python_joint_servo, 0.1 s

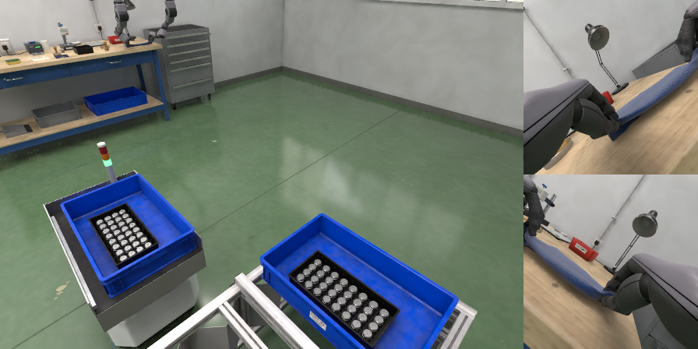R joints -6 1 69 123 -21 -127, 453 -117 434, 57 21 -79, 76 22 61, 5, tips 16 38 125, 21 57 127, 5 58 126, -11 48 121, -29 50 109. L joints -7 1 69 122 -21 -126, 453 117 434, 57 -21 -79, -76 21 -61, 1, tips 16 -40 125, 21 -56 127, 5 -56 126, -12 -56 120, -28 -48 110. Torso joints 767. Base. Camera -3012 1079 1046, 65 -51 -56, -62 -78 0
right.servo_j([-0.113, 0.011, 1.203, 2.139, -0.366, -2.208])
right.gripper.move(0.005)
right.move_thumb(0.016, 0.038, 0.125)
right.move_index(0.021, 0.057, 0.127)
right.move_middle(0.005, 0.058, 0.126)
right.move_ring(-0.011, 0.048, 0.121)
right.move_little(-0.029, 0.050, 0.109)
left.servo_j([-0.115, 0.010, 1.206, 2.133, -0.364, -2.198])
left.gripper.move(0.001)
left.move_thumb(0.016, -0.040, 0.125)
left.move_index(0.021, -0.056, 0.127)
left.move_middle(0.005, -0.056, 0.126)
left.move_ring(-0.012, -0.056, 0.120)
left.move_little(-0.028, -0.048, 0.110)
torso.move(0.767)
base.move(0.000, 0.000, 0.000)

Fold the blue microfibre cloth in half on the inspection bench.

right.servo_j([-0.109, 0.018, 1.184, 2.183, -0.384, -2.247])
right.gripper.move(0.000)
right.move_thumb(0.017, 0.063, 0.115)
right.move_index(0.020, 0.038, 0.120)
right.move_middle(0.005, 0.051, 0.123)
right.move_ring(-0.011, 0.046, 0.120)
left.servo_j([-0.111, 0.017, 1.181, 2.211, -0.380, -2.273])
left.gripper.move(0.000)
left.move_thumb(0.017, -0.066, 0.114)
left.move_index(0.020, -0.040, 0.120)
left.move_middle(0.005, -0.047, 0.122)
left.move_ring(-0.012, -0.057, 0.121)
left.move_little(-0.029, -0.049, 0.110)
